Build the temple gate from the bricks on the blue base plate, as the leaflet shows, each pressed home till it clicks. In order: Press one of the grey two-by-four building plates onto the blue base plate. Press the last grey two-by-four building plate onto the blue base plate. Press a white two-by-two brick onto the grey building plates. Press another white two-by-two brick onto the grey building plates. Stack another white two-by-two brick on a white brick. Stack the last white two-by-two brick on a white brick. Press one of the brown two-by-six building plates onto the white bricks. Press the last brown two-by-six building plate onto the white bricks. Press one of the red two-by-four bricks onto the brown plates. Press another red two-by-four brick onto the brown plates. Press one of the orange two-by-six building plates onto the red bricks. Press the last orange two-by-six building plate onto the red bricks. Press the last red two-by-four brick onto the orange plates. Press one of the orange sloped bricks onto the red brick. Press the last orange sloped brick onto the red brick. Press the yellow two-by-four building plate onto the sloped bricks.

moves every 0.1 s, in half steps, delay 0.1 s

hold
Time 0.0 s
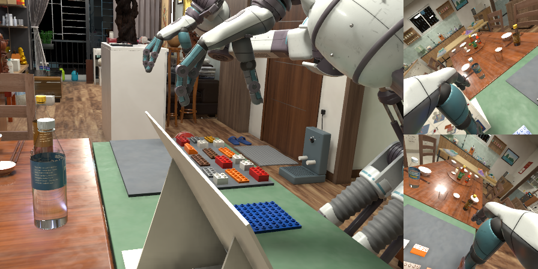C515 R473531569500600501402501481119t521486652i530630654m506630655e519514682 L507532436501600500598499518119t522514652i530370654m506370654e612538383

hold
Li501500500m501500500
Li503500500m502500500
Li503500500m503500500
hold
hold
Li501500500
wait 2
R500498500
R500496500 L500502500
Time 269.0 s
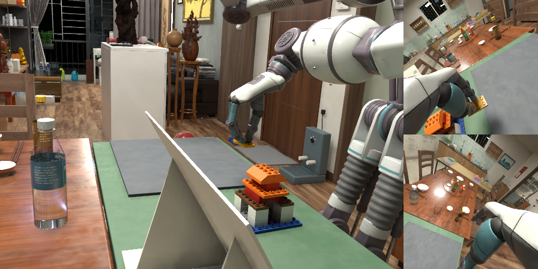C515 R473474570500600501402500481119t521486652i530630654m506630655e531474671 L529565496501600501593499537003t521453654i534431654m509428655e605498402

L519482388501498499500e588428444
L518478390e589424451
L518482395500498500500e584428460
L518486404
L516500419
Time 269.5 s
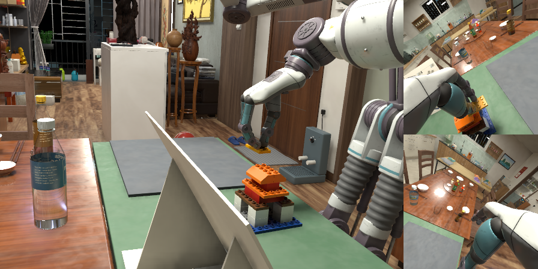C515 R473474569500600501402500481119t521486652i530630654m506630655e531474671 L534560467501600501593498538003t521453654i534431654m509428655e628479387

L512512435
L506522460
L502526479
L500520494
L500512500
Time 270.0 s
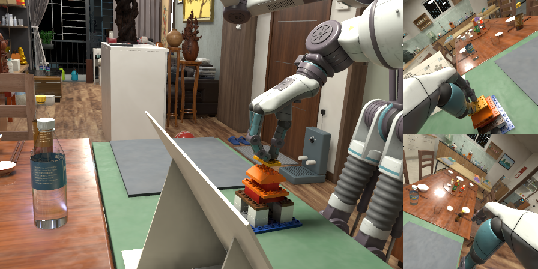C515 R473474570500600501402501481119t521486652i530630654m506630655e531474671 L537564453501600501592498538003t521453654i534431654m509428655e639472384

hold
hold
hold
L499502496
L499502493501500499500
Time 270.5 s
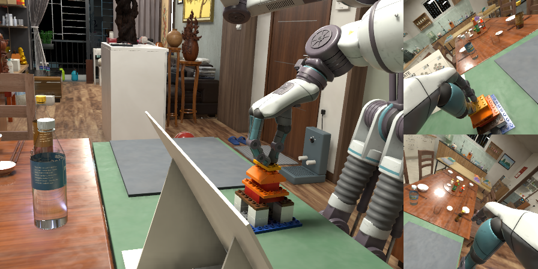C515 R473474570500600501402501481119t521486652i530630654m506630655e531474671 L537565453501600501592498538003t521453654i534431654m509428655e639472384

L500502494
L501502499
L501504501
L500506500
L500510500
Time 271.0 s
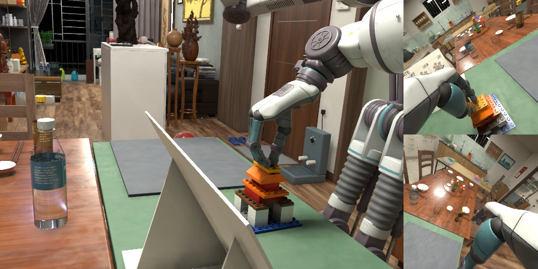C515 R473474570500600501402501481119t521486652i530630654m506630655e531474671 L537566452502600502592497538003t521453654i534431654m509428655e639472384

L500514500
L500522500
L500530500
L500534500
L501534499
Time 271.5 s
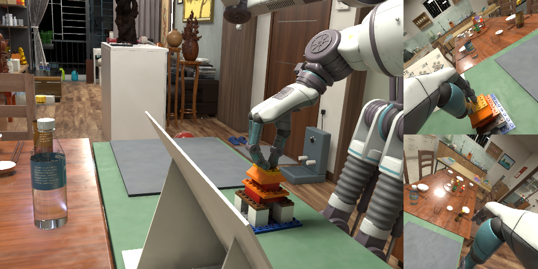C515 R473474570500600501402500481119t521486652i530630654m506630655e531474671 L537567452501600502592498538002t520453654i534432654m509429654e639473385

hold
hold
L501520499
L503506500
L503502500
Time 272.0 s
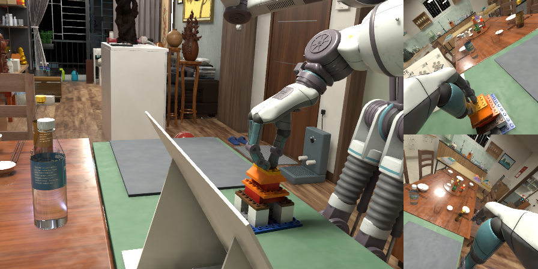C515 R473475570501600501402501481119t521486652i530630654m506630655e531474671 L537567452502600502592498538002t520453654i534432654m509429654e639473385

L500502500500500500500
hold
hold
Lm500506497
L500502500t502498498i500495500m500496499
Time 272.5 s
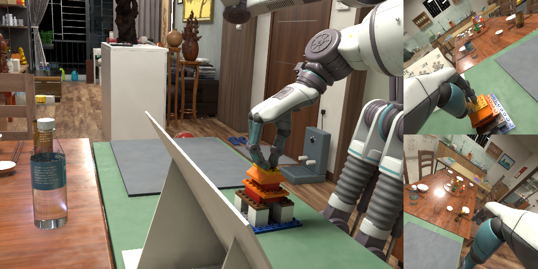C515 R473474570500600501402500481119t521486652i530630654m506630655e531474671 L537567452502600502592498538002t520453654i534431654m509428655e639473384

L500500500t501522501i501477502m500479501
L500498500t501535501i500463501m500473501
Lt501534501i499474500m500471500
L500496500t500523498i499482498m500482499
L500490500t500511499
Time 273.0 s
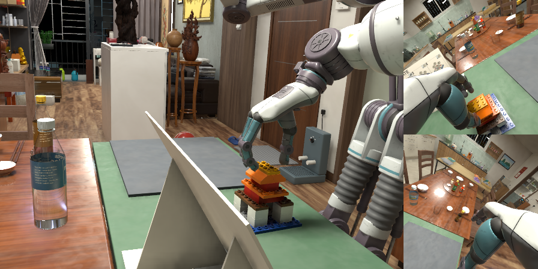C515 R473474570500600501402500481119t521486652i530630654m506630655e531474671 L537567452502600502592498538067t522485654i534398655m509397655e639473384

L501478499
L504458499t500501500
L506442497
L511434489
L520436478
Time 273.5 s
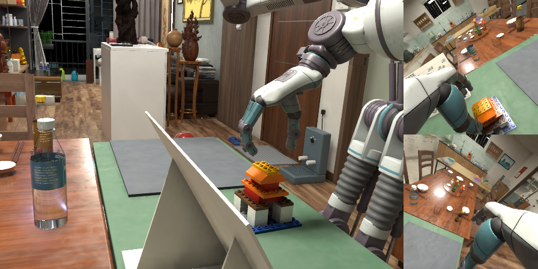C515 R473474570500600501402500481119t521486652i530630654m506630655e531474671 L537557452501600502592498538080t521492653i534392654m509392655e641469384

L531442463
L539448451
L547456445
L548462444
L541468451
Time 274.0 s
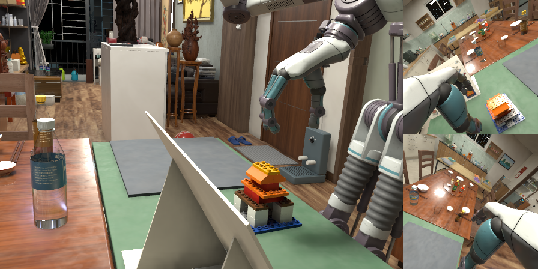C515 R473474570500600501402501481119t521486652i530630654m506630655e531474671 L547543440501600502592498538080t521492653i534392654m509392655e656454382

L531476461
L521486473
L514492483
L506496492
hold
